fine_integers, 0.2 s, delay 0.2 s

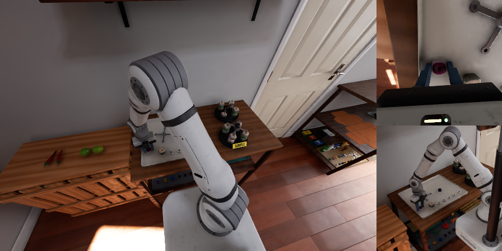R 435 277 878, -1 0 -100, 21 -98 0, 34. Base. Camera 0 133 1527, 65 -14 -74, -22 -98 0
43482,27749,87802,-31209,-3273,86,3427,0,0,0

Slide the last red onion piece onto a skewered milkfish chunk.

44163,25536,91145,-31222,-3134,87,3288,24,1,0
